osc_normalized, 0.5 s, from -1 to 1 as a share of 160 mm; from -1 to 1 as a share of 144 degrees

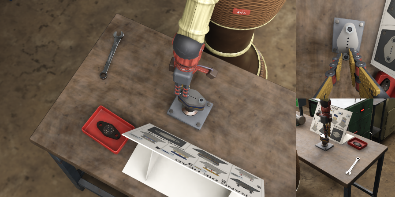R 537 -170 130, -1 0 -100, 98 -18 -1, 16. Camera 1139 -167 1356, -41 -8 -91, -15 99 -2

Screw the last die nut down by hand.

[0.001, 0.001, -0.008, -0.001, 0.000, -0.366, 0.90]
